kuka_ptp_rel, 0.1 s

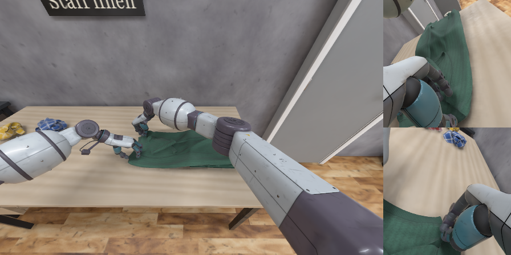R joints 92 -5 -82 51 81 -51 -22, 792 315 841, -2 -4 -100, 31 95 -4, 0, tips 22 54 151, 30 65 153, 7 65 153. L joints 59 67 -50 101 102 -56 -56, 619 338 844, 1 -5 -100, -31 95 -5, 40, tips 20 -27 152, 32 -87 155, 5 -88 155. Torso joints 482. Base. Head 0 43. Camera 197 0 1451, 73 0 -68, 0 -100 0

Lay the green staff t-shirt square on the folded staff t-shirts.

R: PTP_REL {A1 0.01, A2 0.02, A3 -0.01, A4 0.06, A5 -0.02, A6 0.00, A7 0.05}
L: PTP_REL {A1 -0.32, A2 0.55, A3 0.04, A4 0.42, A5 -0.44, A6 0.95, A7 0.99}
L: GRIP(42.5)
